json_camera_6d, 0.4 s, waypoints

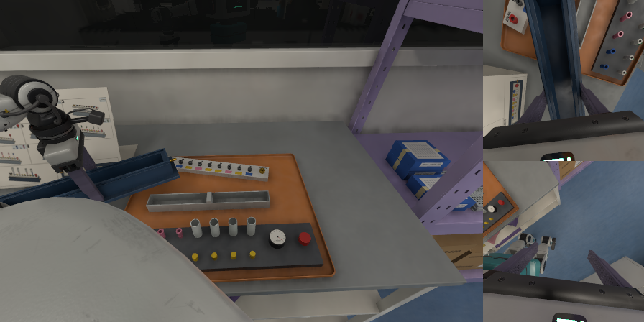R 394 163 7, 0 74 67, 77 43 -48, 128. L -390 69 553, 0 74 67, 47 59 -66, 74. Base. Head 40 42. Camera 529, 0 -74 -67
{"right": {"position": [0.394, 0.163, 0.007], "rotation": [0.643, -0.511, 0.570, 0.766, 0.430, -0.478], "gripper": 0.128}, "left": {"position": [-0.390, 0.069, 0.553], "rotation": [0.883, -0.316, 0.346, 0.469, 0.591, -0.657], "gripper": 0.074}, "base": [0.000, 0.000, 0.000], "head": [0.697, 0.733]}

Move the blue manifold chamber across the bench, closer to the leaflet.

{"right": {"position": [0.396, 0.165, 0.005], "rotation": [0.643, -0.514, 0.568, 0.766, 0.433, -0.476], "gripper": 0.128}, "left": {"position": [-0.389, 0.062, 0.545], "rotation": [0.884, -0.314, 0.347, 0.468, 0.594, -0.654], "gripper": 0.064}, "base": [0.000, 0.000, 0.217], "head": [0.697, 0.733]}
